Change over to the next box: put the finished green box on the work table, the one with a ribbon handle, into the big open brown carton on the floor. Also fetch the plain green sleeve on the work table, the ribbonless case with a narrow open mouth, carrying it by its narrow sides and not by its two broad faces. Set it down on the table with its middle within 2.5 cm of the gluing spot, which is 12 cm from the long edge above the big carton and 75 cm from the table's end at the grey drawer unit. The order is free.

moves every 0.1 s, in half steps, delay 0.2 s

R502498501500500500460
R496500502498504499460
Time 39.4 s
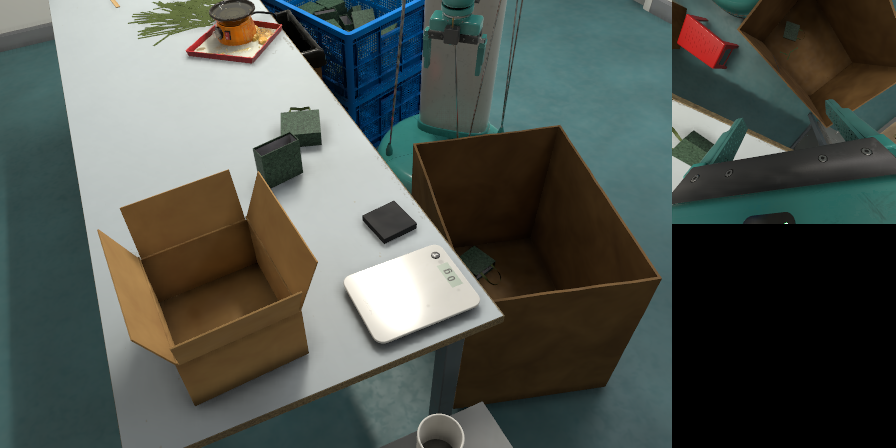C545 R560690556500600500593500462110e555632610

R489504501497508497460e479508504
R476508498495516496500e453520504
R464512497494526495500e428530506
R456516498491532492460e416532512
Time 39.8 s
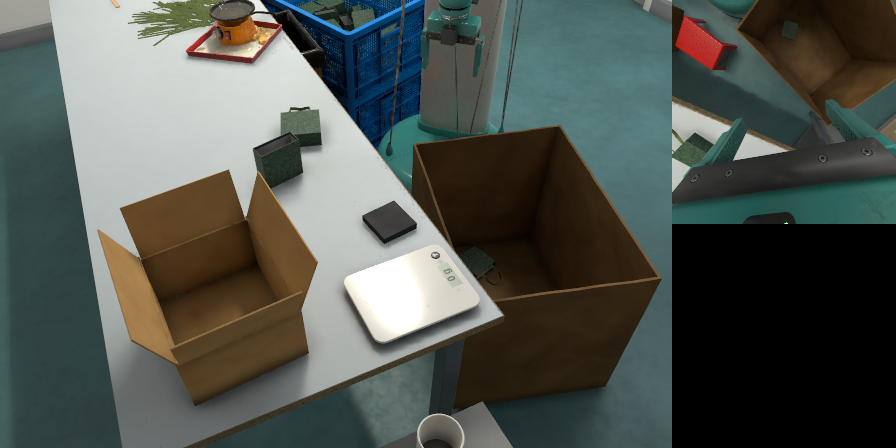C545 R557691556501600498590498457094e550634611

R452518500490534490474e412530517
R449518500490536490500e415528519
R447518499490538490500e418530519
R449516500490538490500e421532519
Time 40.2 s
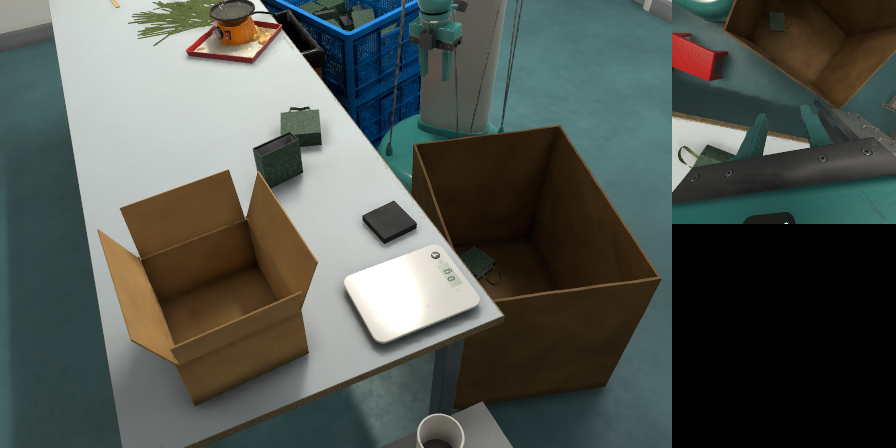C545 R547695556505599491577490436046e533640614

R446518503492536488500e421534521
R445516505493536487500e424536521
R444516506493536487500e429536525
R441514509494536488500e435526530
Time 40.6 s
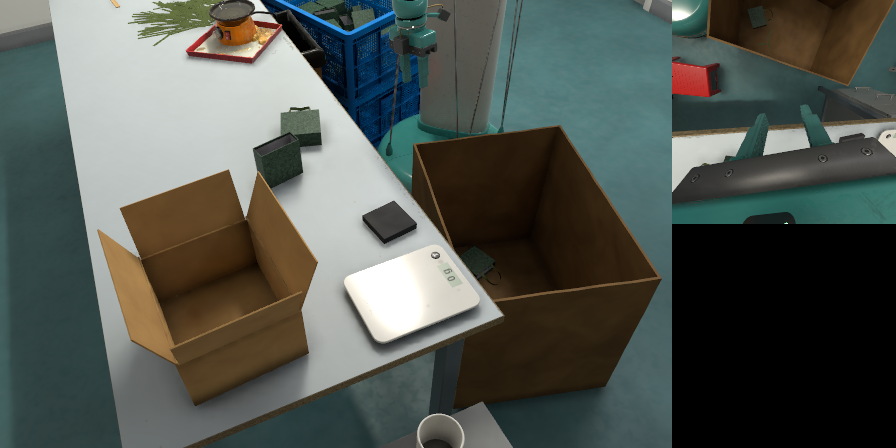C545 R535698556510598483556480419046e517647619

R443514511496536486500e440522534
R438524510496536486500
R433532510497536488500
R436520516498536486500
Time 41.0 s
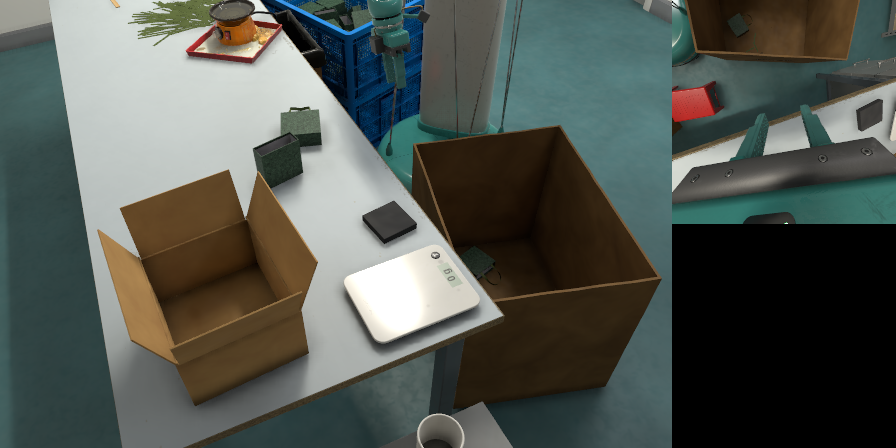C545 R524701557514596475530472409046e504652626

R441510519497536485500
R442512521497534485500
R444512522497534485500
R444510522497536485500
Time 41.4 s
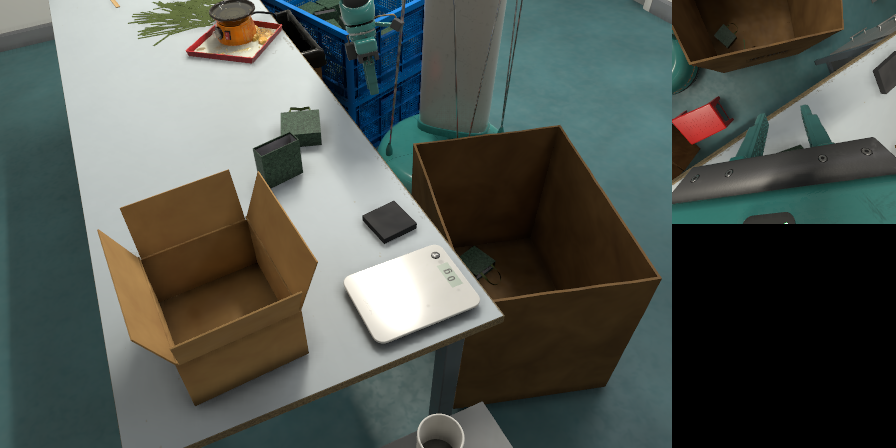C545 R510705561517594470502469405046e493655634

R446508523498536483500
R445508527499534482500
R445508530499534482500
R445508533501534483500
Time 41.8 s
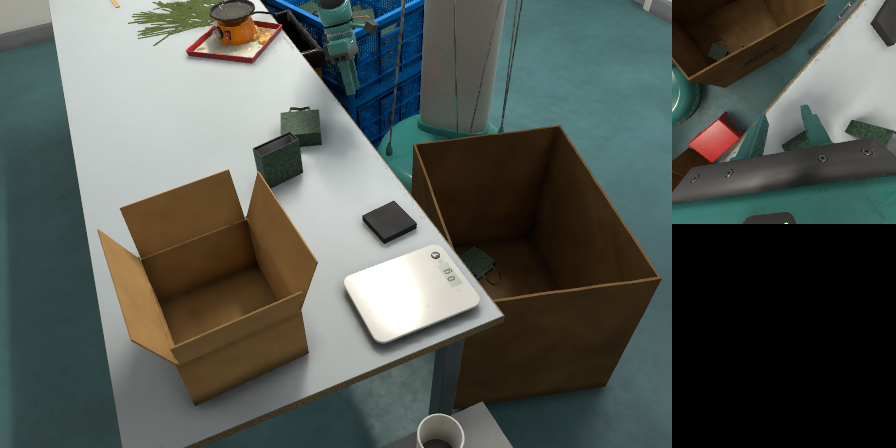C545 R498707566520591464474469408046e485657643

R447508531501534483500
R448506533501534483500
R448506536499534482500
R449506538502534481500
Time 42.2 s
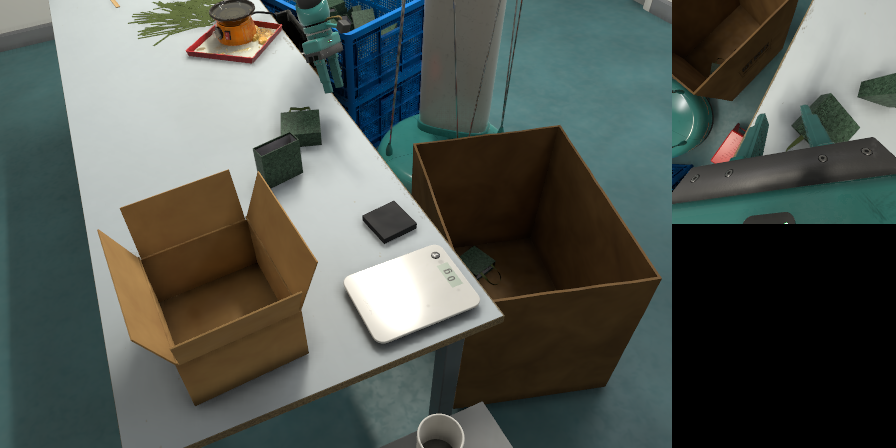C545 R486709572522589459449475418046e477659653

R452506538503534480500
R456504539503532480500
R456504542503532480500
R459504541503532480500
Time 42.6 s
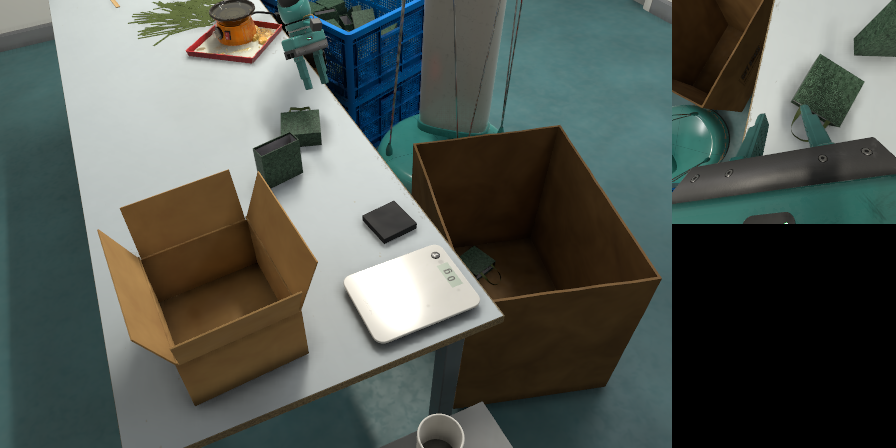C545 R476710580524586455427485433046e472660663

R460504540504530483500
R467502532503524487500
R477502522503518490500
R490500512502510494500
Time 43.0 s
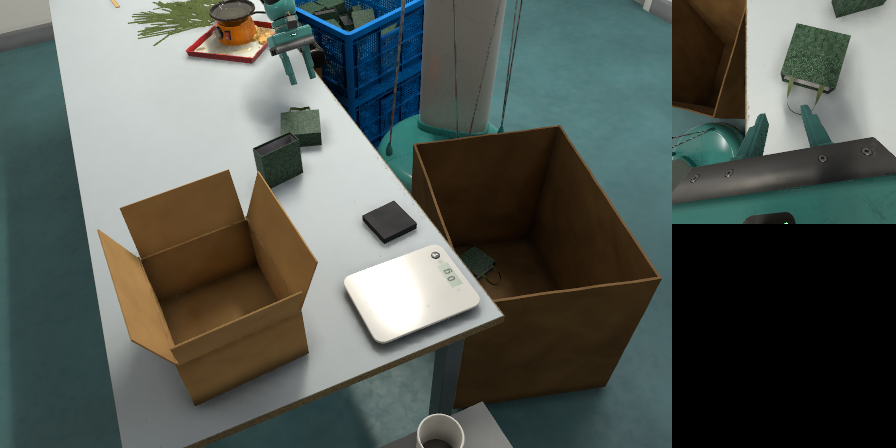C545 R467711588525584452414497450046e468661672

R496498505
hold
R502498501
Re501528496
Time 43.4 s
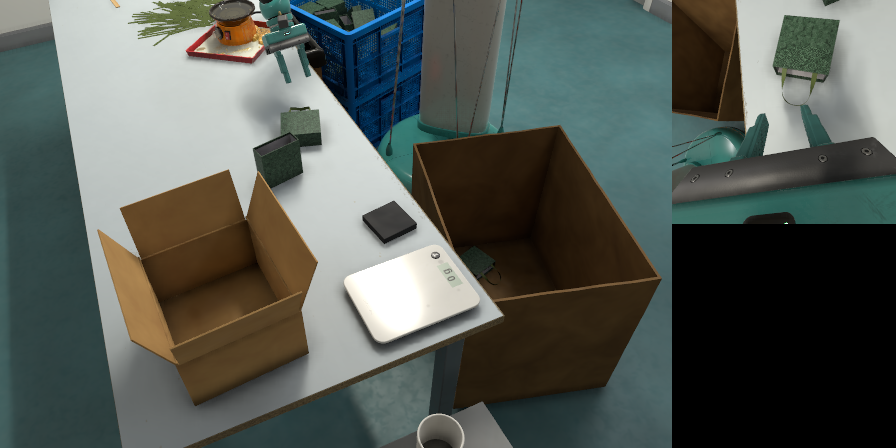C545 R465711590525584452411500454046e467661673

hold
hold
R504500501500500500500
R506500499
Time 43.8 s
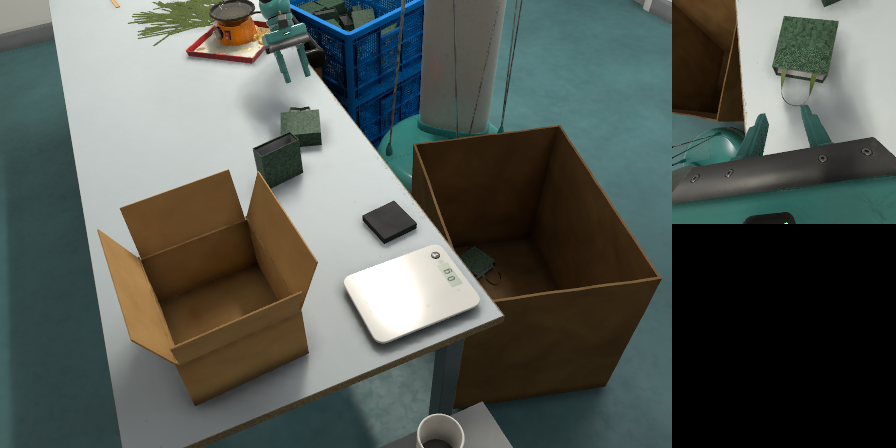C545 R465711589525584452411500454046e467665672

R510512490
R516524480
R520536472
R519544469500500500500
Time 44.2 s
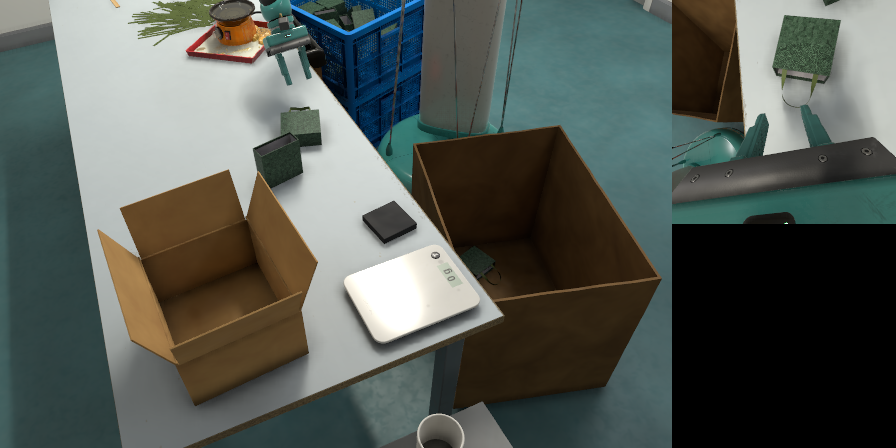C545 R467714587525584452411500454046e469667670

R518548471
R517548473
R513540477
R511532483
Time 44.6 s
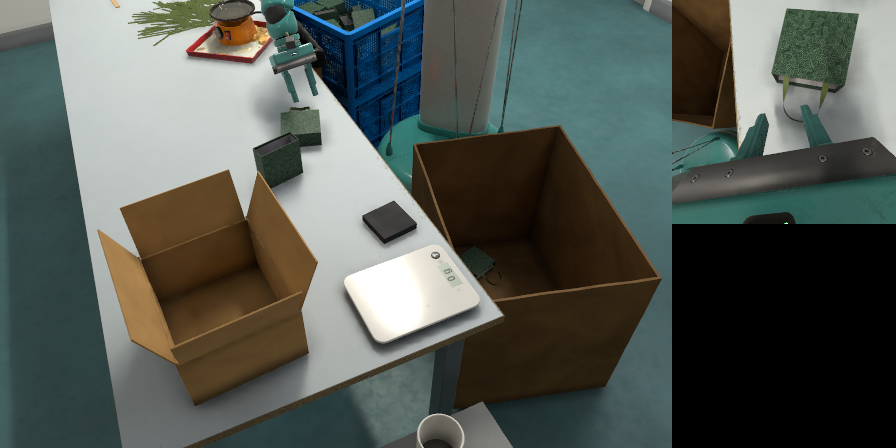C545 R470724581526584452411501453046e473672664

R508518491
hold
hold
R502496501500500500460
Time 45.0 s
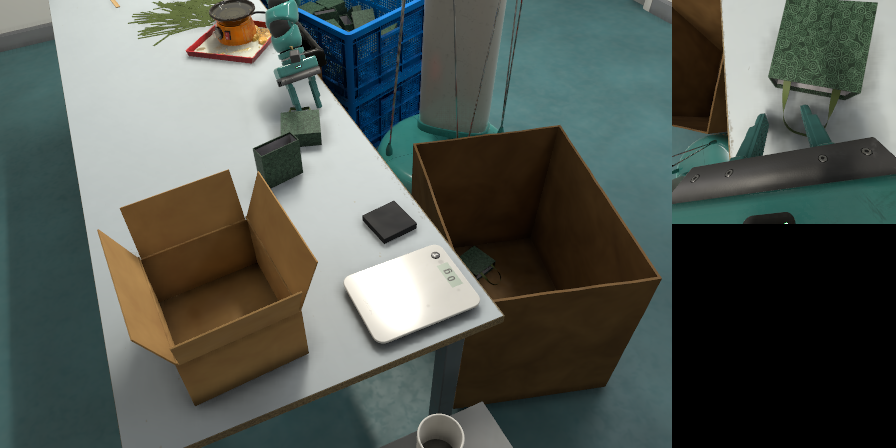C545 R472729578526584452411501454046e475675661

R502498501500500500460
R502498501499500502460
hold
R502498501500500500462
hold
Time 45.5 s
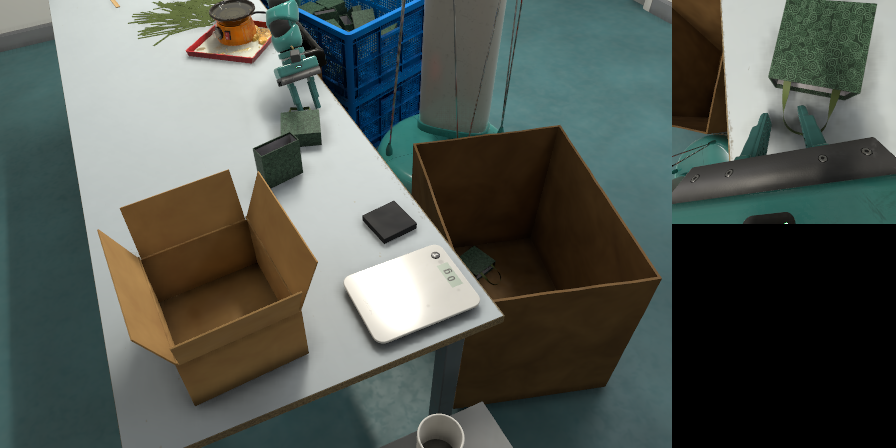C545 R472729579525584452411500453017e475675662

R503498500
hold
R502494501
R502482501
R502464501
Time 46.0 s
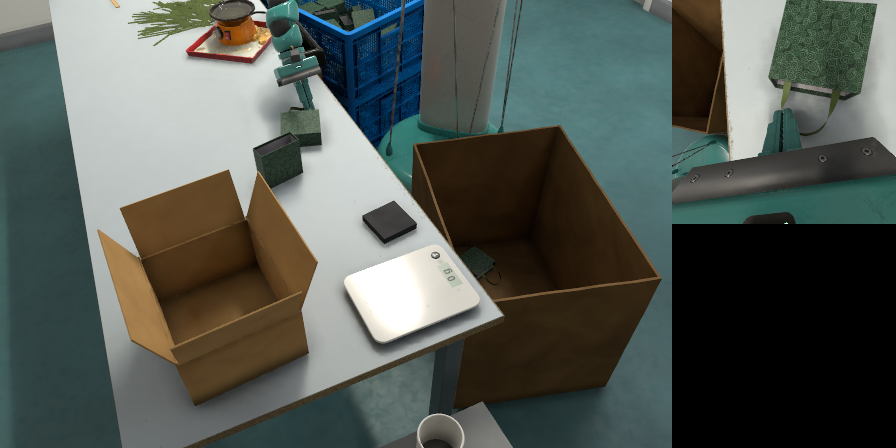C545 R472729578526584452411500454002e475675661

R499442502
R499424502
R496408502
R494398501
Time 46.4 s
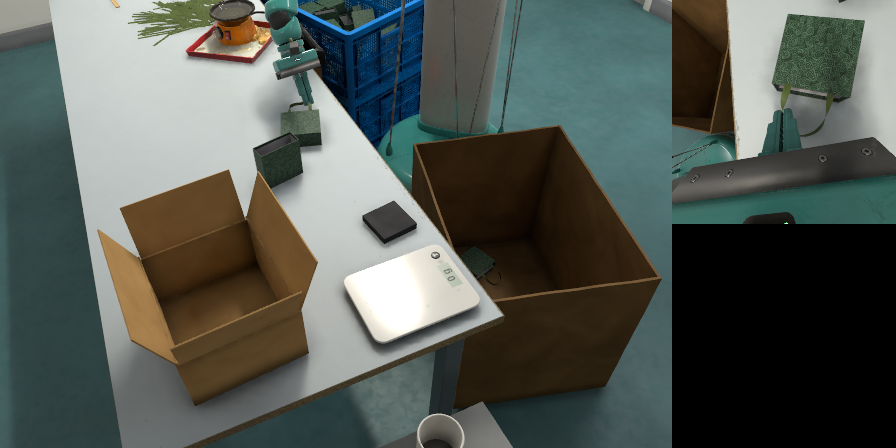C545 R471720579525584452411500454002e472669662

R490394502
R492396501
R493404502e475440493
R493416502e479442494
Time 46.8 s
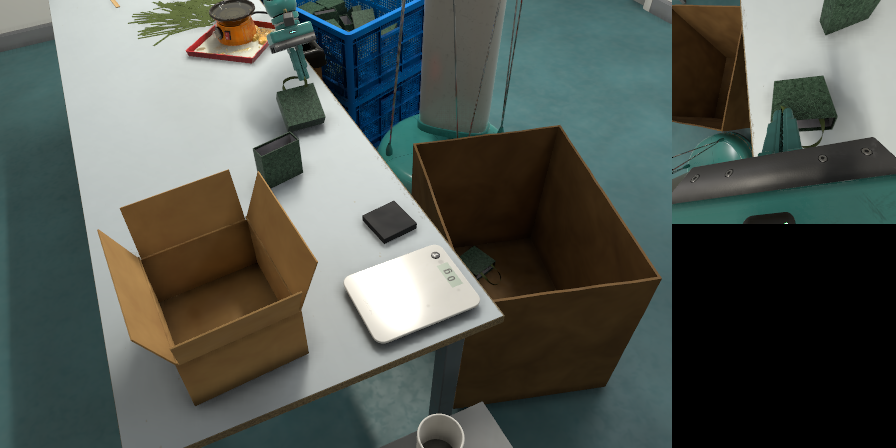C545 R470700579525584452411500454002e467658662

R493438502
R496462502
R500480500
hold
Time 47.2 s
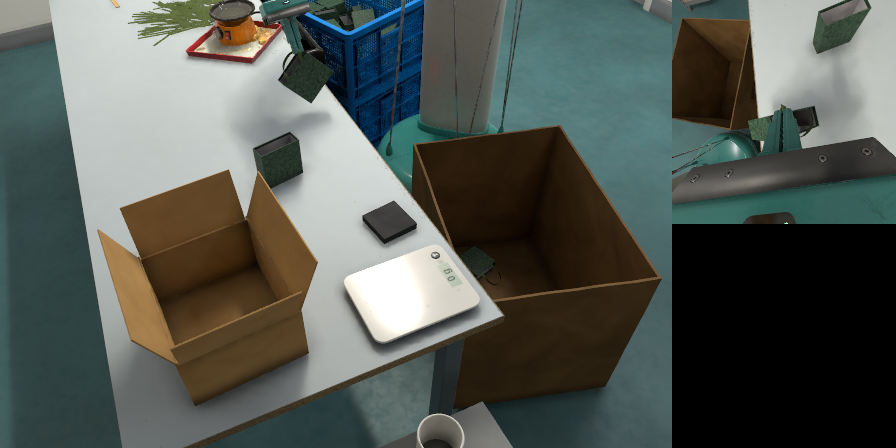C545 R468685579525584452411500454002e464649660

hold
hold
hold
hold
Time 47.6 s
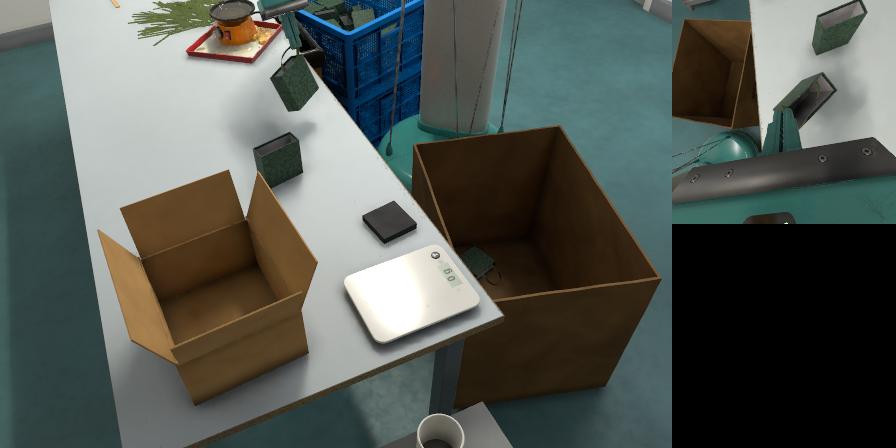C545 R468683579526584452411500454002e464649660

R504496501
hold
R504496501
hold
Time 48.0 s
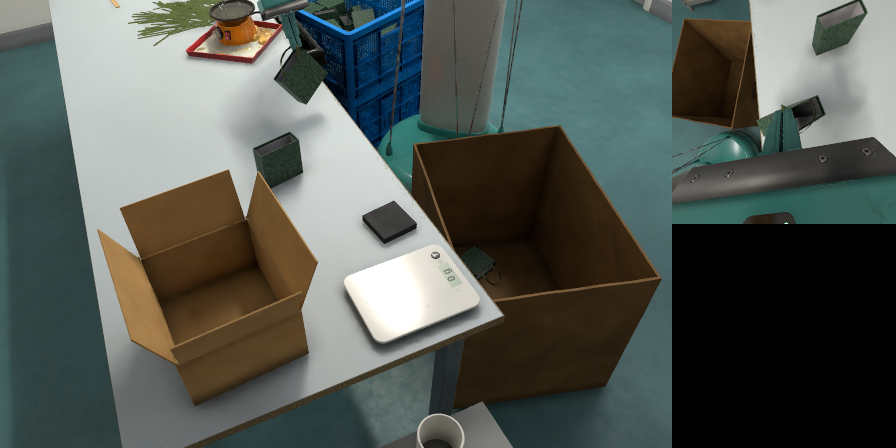C545 R468683579526584452411500454002e464648660

hold
hold
hold
hold
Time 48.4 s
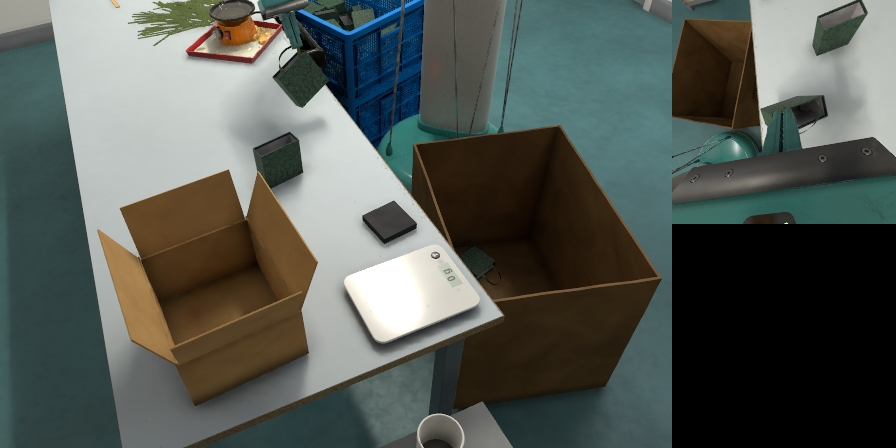C545 R468683579526584452411500454002e464648660

hold
hold
hold
hold
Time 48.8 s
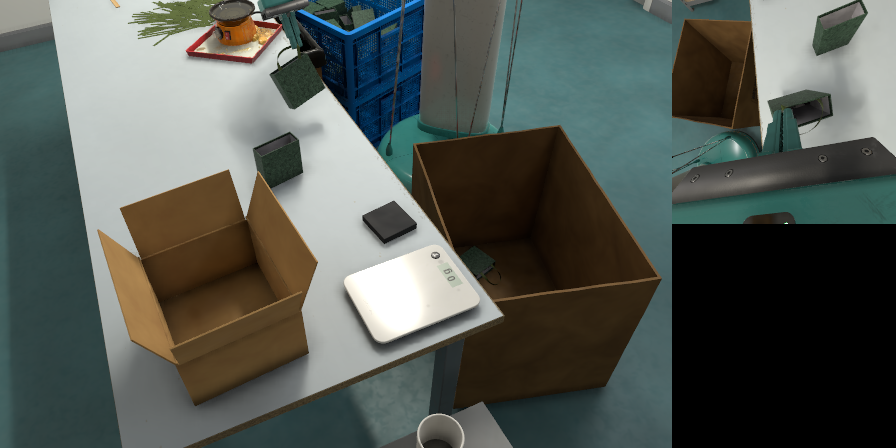C545 R468683579526584452411500454002e464648660

hold
hold
hold
hold
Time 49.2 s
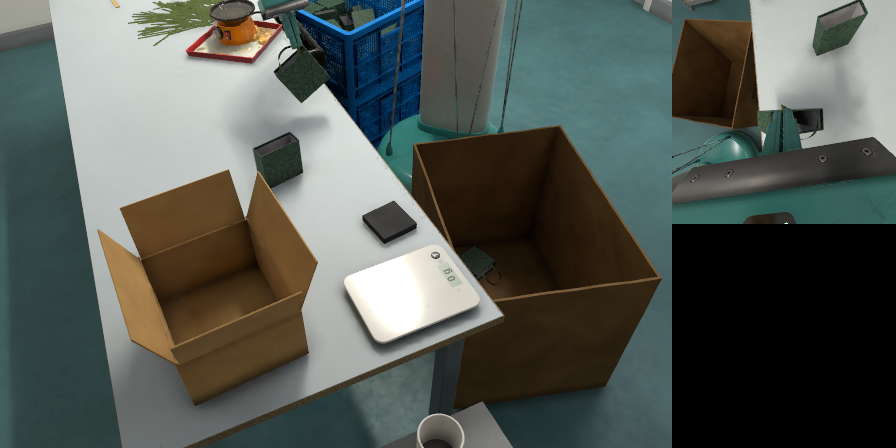C545 R468683579526584452411500454002e464648660

hold
hold
hold
hold
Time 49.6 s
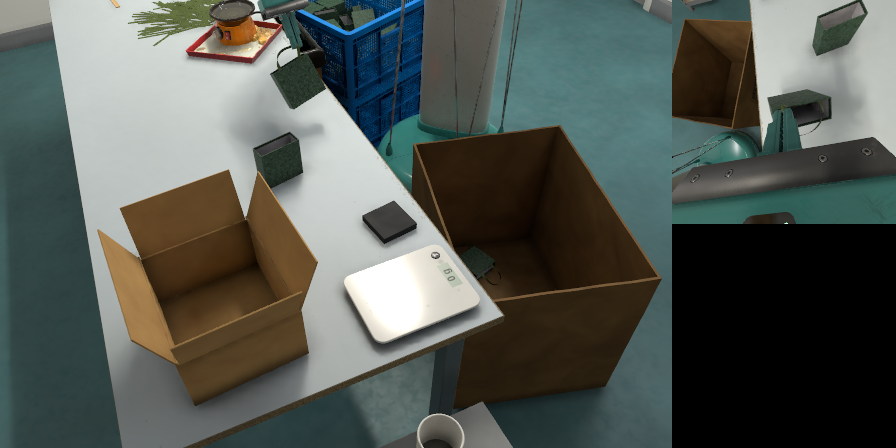C545 R468683579526584452411500454002e464648660

hold
hold
hold
hold
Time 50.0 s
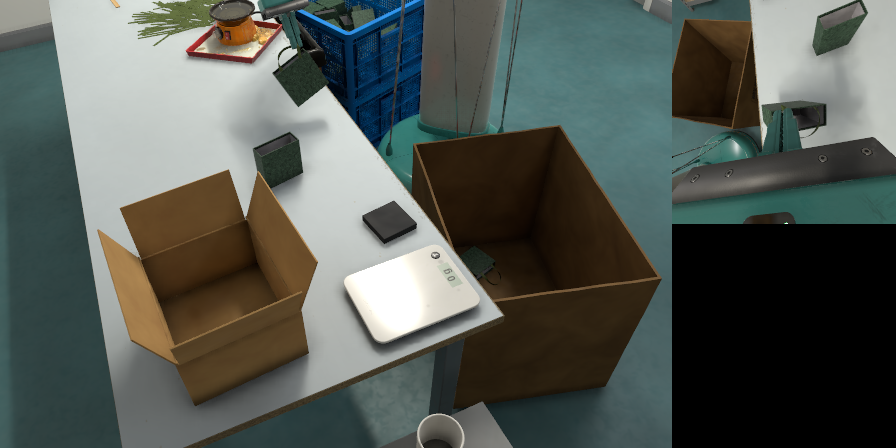C545 R468683579526584452411500454002e464648660

hold
hold
hold
hold
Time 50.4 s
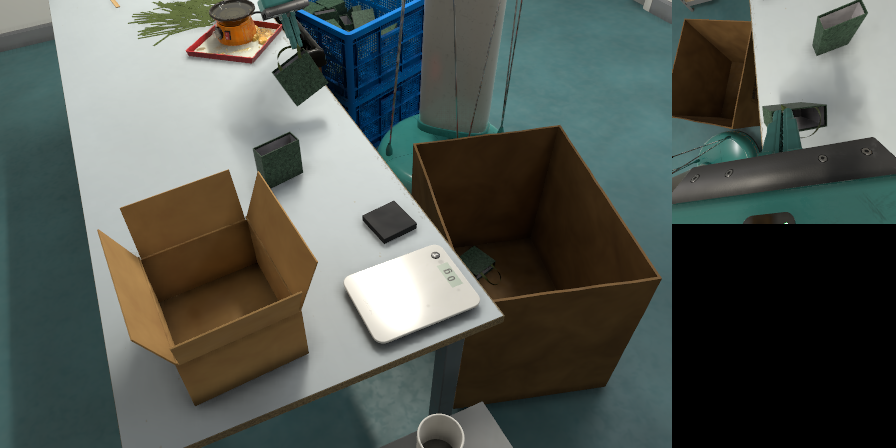C545 R468683579526584452411500454002e464648660

hold
hold
hold
hold
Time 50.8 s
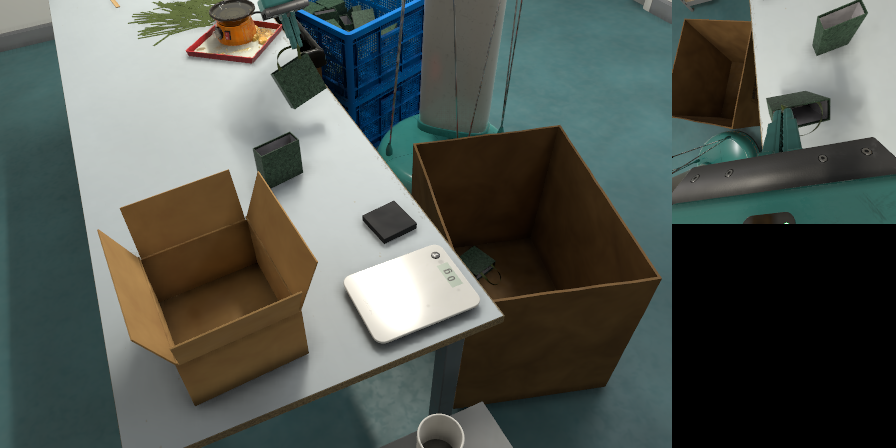C545 R468683579526584452411500454002e464648660

hold
hold
hold
hold
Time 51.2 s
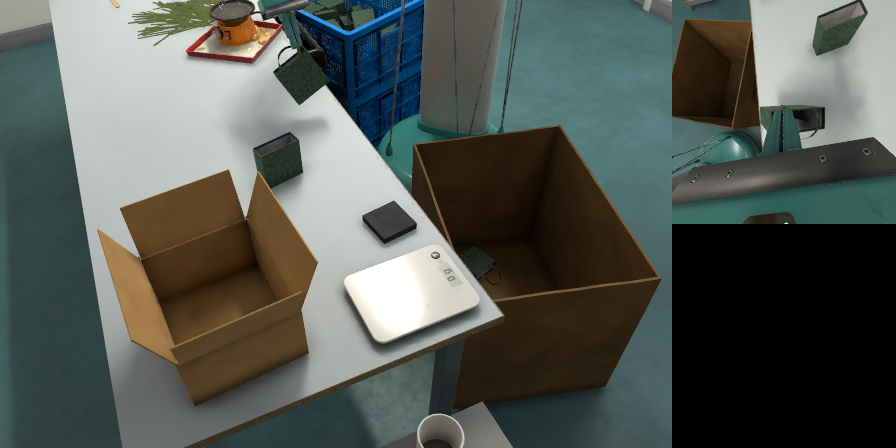C545 R468683579526584452411500454002e464648660

hold
hold
hold
hold
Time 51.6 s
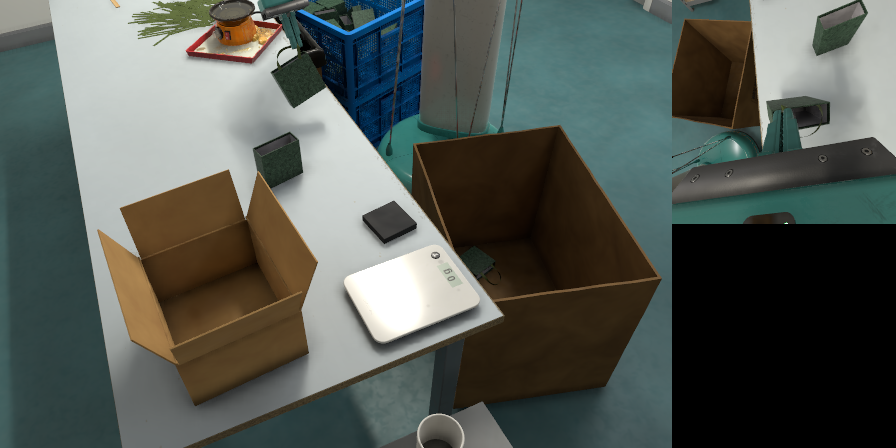C545 R468683579526584452411500454002e464648660

hold
hold
hold
hold
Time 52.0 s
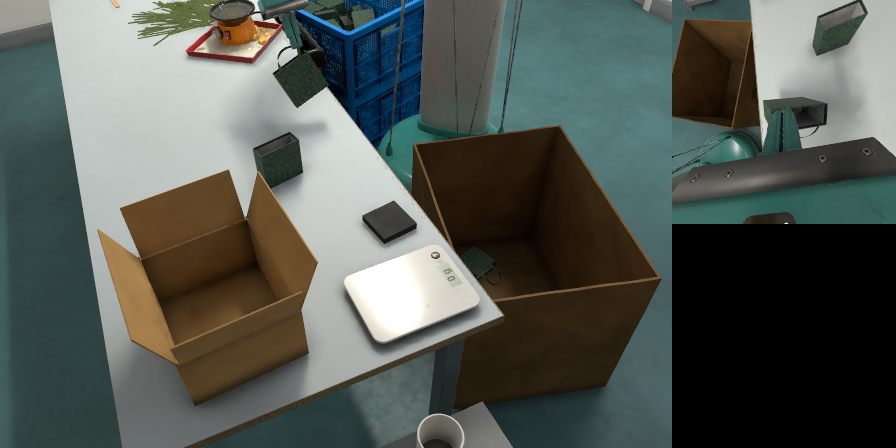C545 R468683579526584452411500454002e464648660

hold
hold
hold
hold
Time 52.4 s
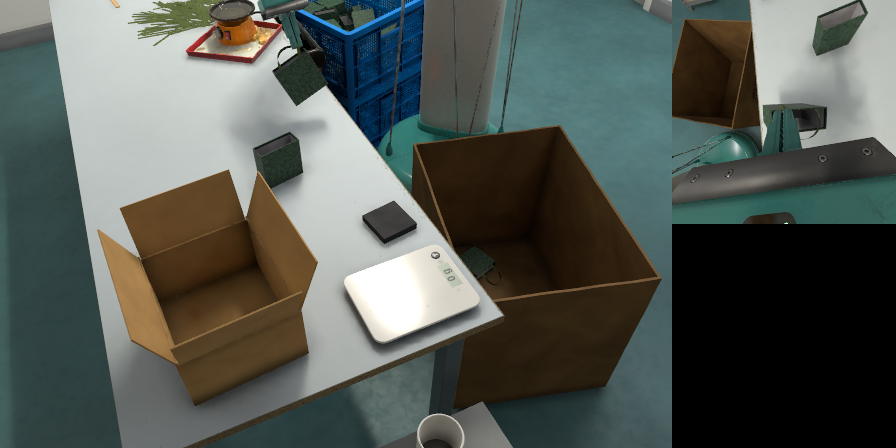C545 R468683579526584452411500454002e464648660

hold
hold
hold
hold
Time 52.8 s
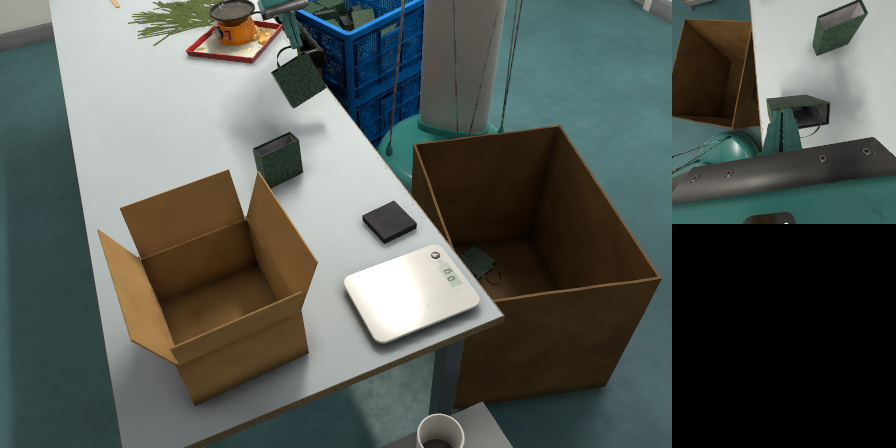C545 R468683579526584452411500454002e464648660

hold
hold
hold
hold
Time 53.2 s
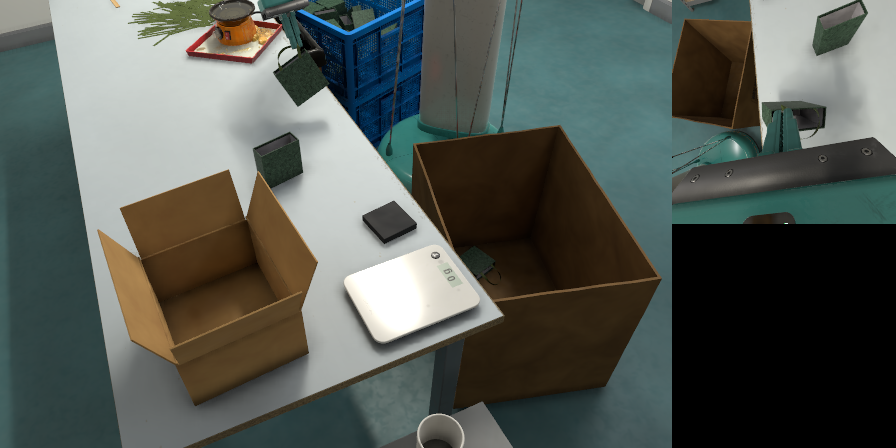C545 R468683579526584452411500454002e464648660

hold
hold
hold
hold
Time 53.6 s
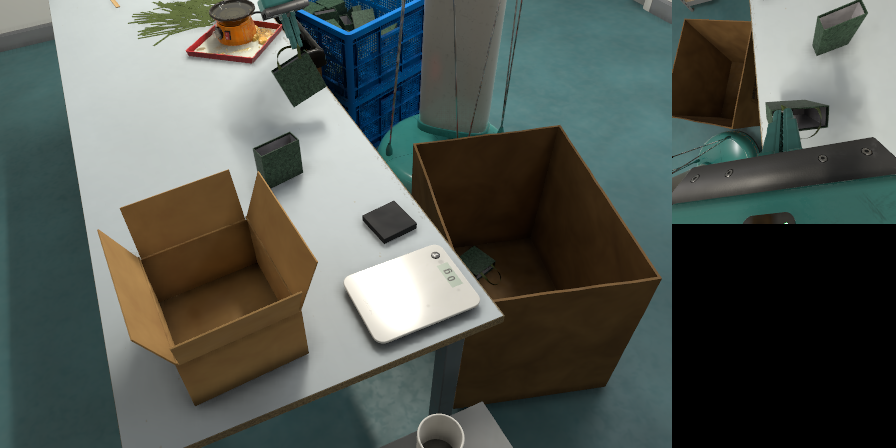C545 R468683579526584452411500454002e464648660

hold
hold
hold
hold
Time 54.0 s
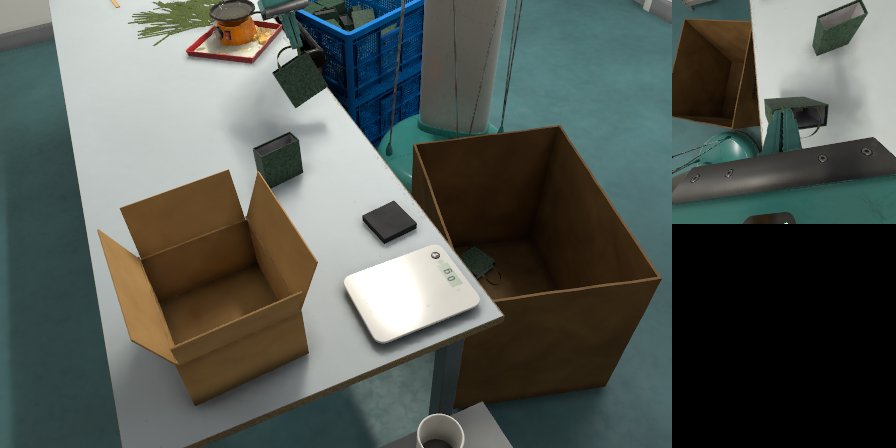C545 R468683579526584452411500454002e464648660

hold
hold
hold
hold
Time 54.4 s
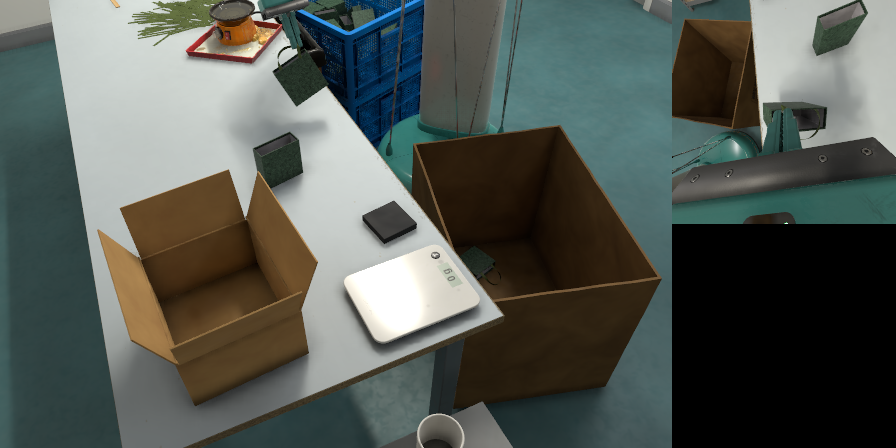C545 R468683579526584452411500454002e464648660

hold
hold
hold
hold
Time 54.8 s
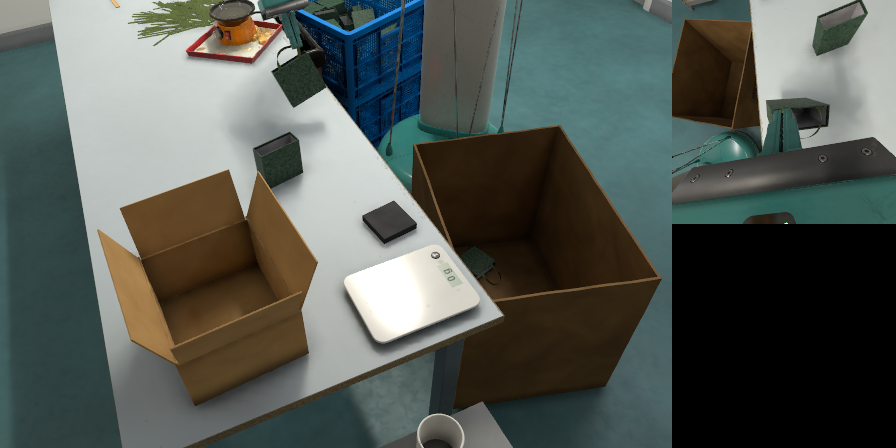C545 R468683579526584452411500454002e464648660

hold
hold
hold
hold
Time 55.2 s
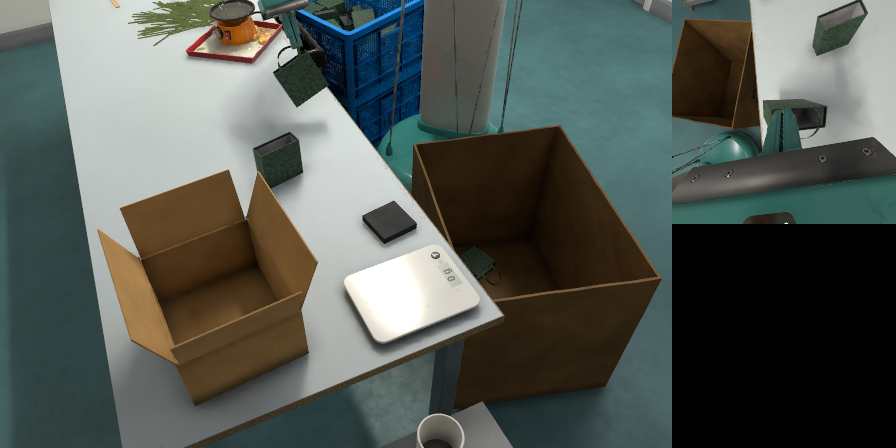C545 R468683579526584452411500454002e464648660

hold
hold
hold
hold
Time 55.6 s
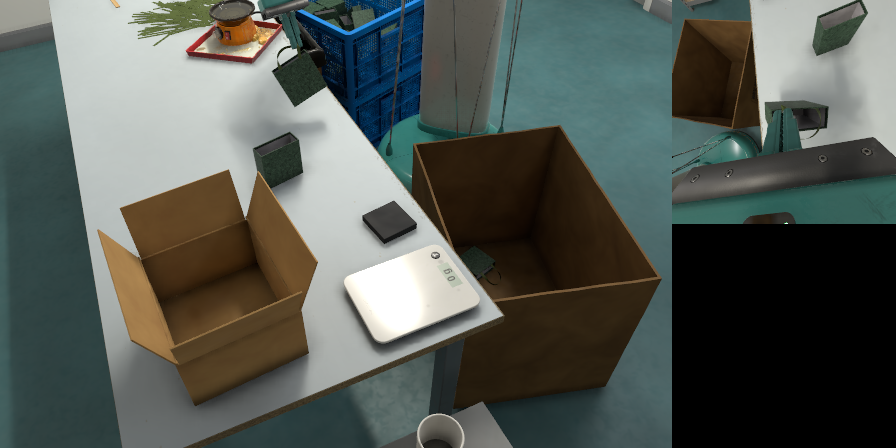C545 R468683579526584452411500454002e464648660

hold
hold
hold
hold
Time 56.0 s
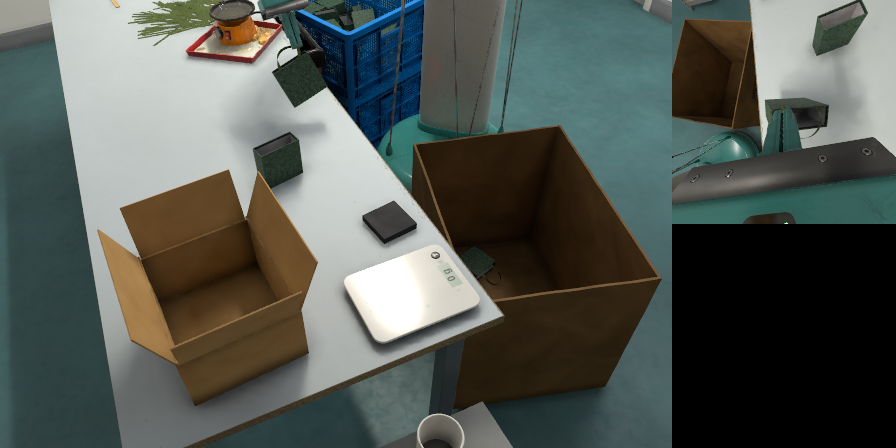C545 R468683579526584452411500454002e464648660

hold
hold
hold
hold
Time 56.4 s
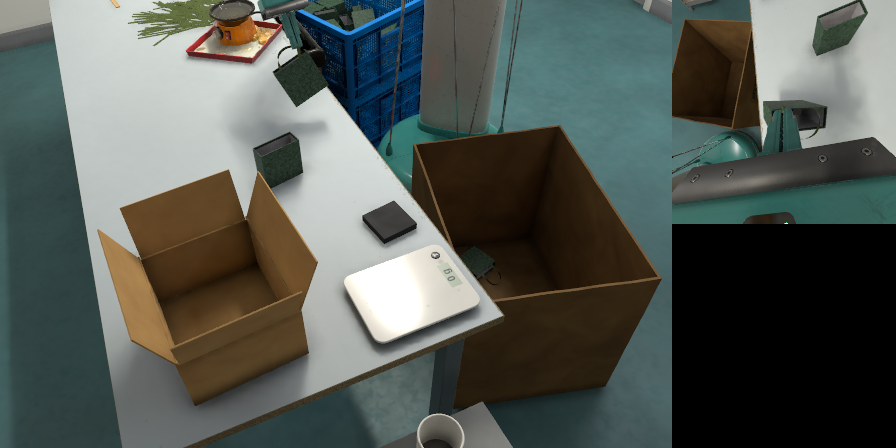C545 R468683579526584452411500454002e464648660

hold
hold
hold
hold
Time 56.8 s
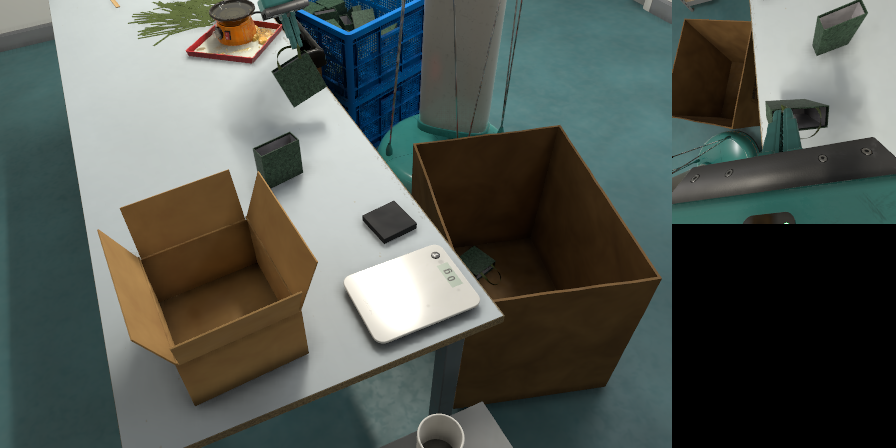C545 R468683579526584452411500454002e464648660

hold
hold
hold
hold
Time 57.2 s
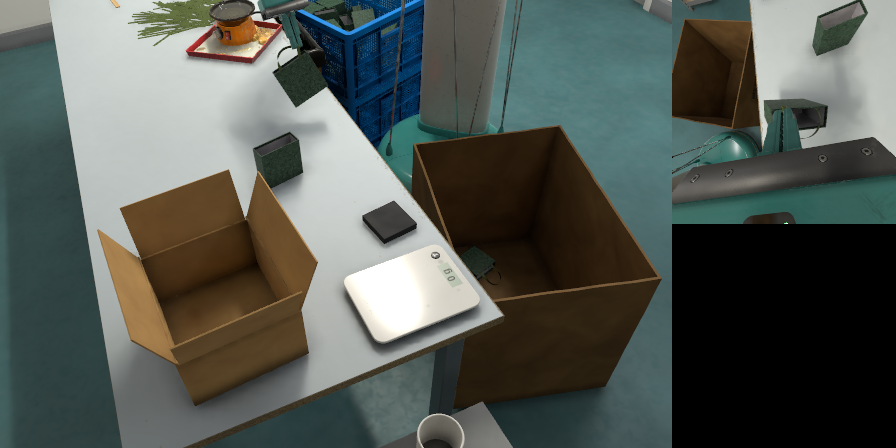C545 R468683579526584452411500454002e464648660

hold
hold
hold
hold
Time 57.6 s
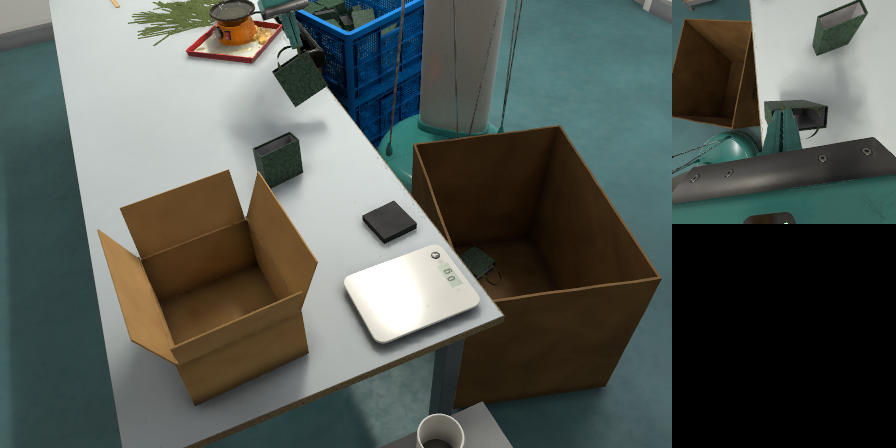C545 R468683579526584452411500454002e464648660

hold
hold
hold
hold
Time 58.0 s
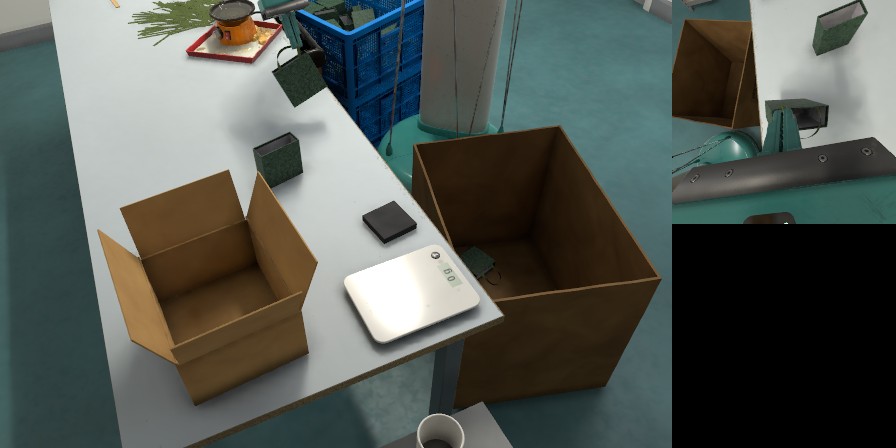C545 R468683579526584452411500454002e464648660

hold
hold
hold
hold
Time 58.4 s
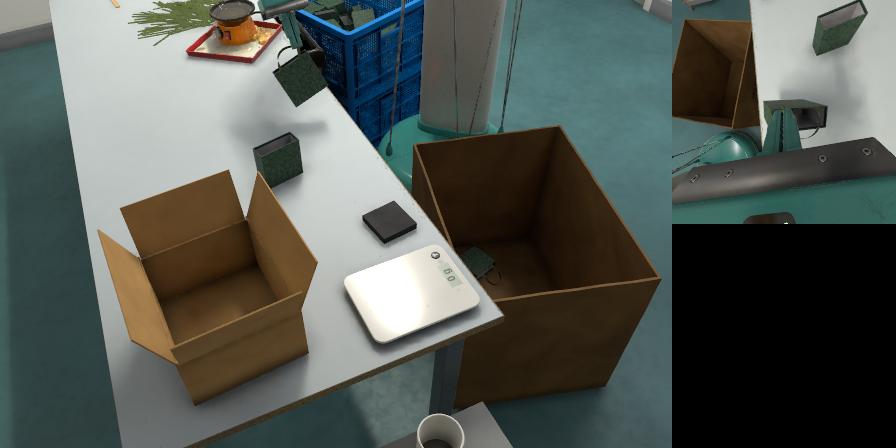C545 R468683579526584452411500454002e464648660

hold
hold
hold
hold
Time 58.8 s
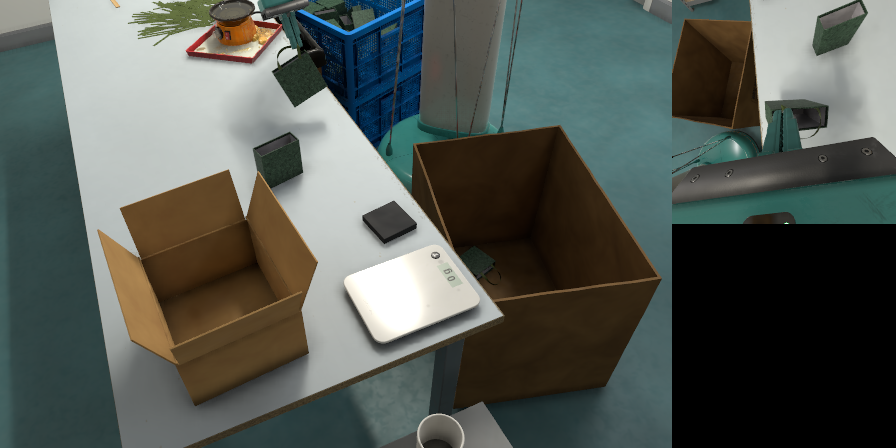C545 R468683579526584452411500454002e464648660

hold
hold
hold
hold
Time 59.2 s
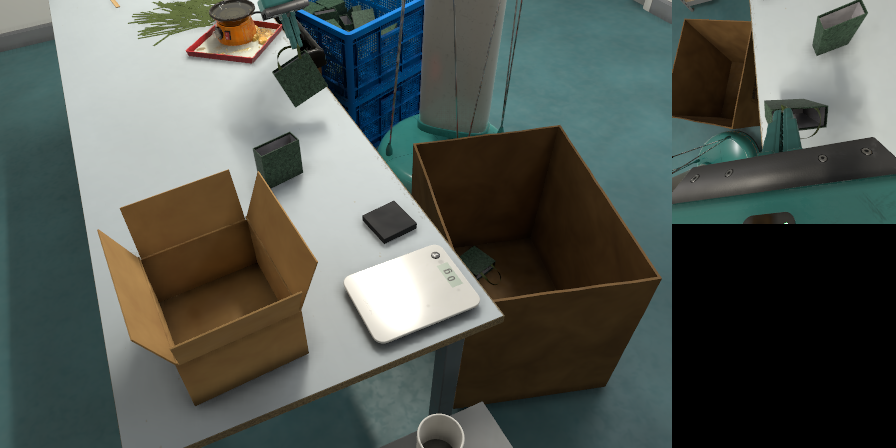C545 R468683579526584452411500454002e464648660

hold
hold
hold
R518498499499496502500
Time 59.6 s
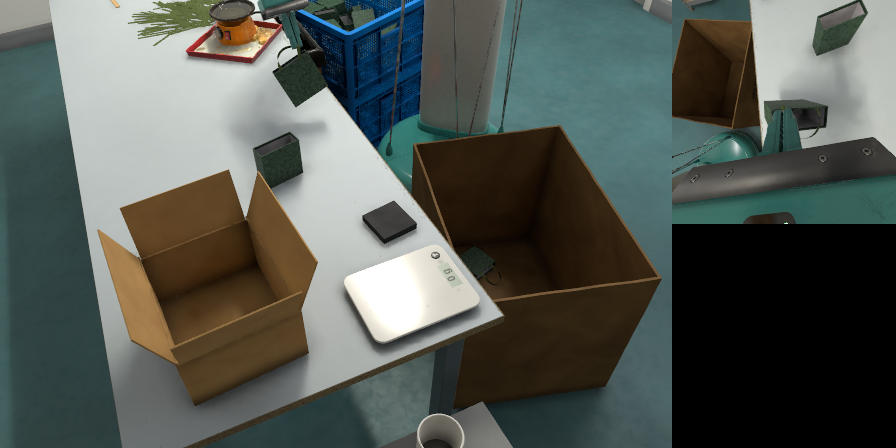C545 R468683579526584452411500454002e464648660

R539500496499492502500
R567500490500486503500
R590500487501480506500
R604500486501476506500
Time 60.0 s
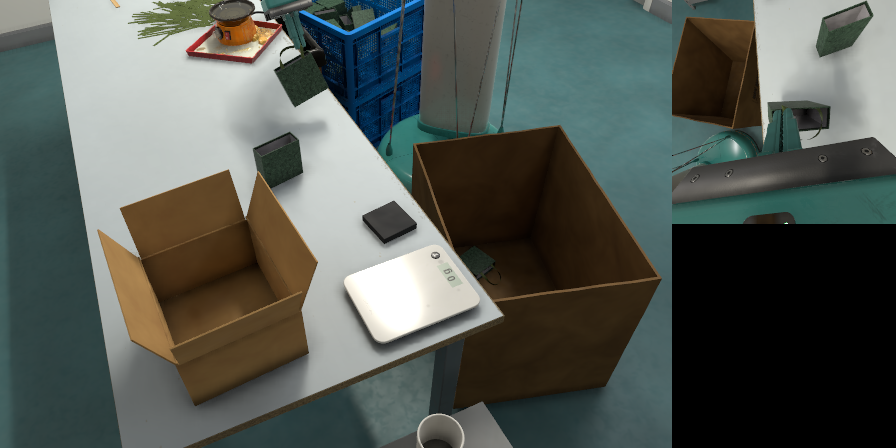C545 R473683579527584453413499450002e466649659

R611502484499474504500
R615502482499472504500e541506461
R615504485501472506500e544498461
R614504486501474506500
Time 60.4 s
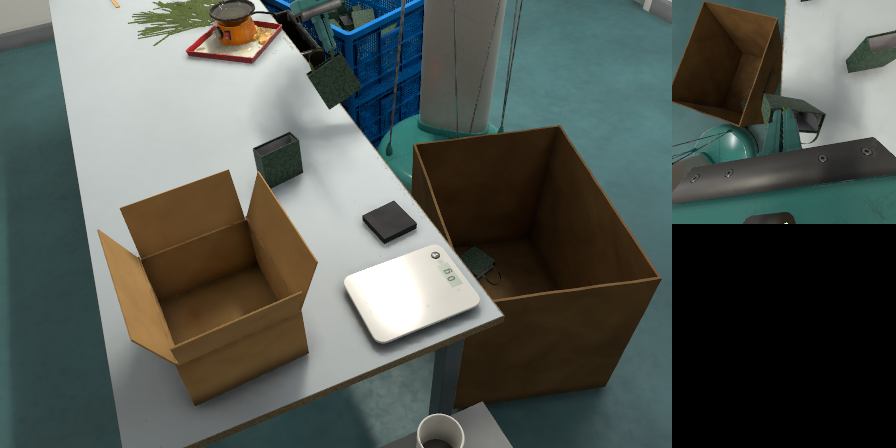C545 R495684575531585457423496436002e474651651

R615504485501474506500e549496455
R613504483501472506500e552496452
R615504485499472507500e560502448
R612506485499474507500e565506447
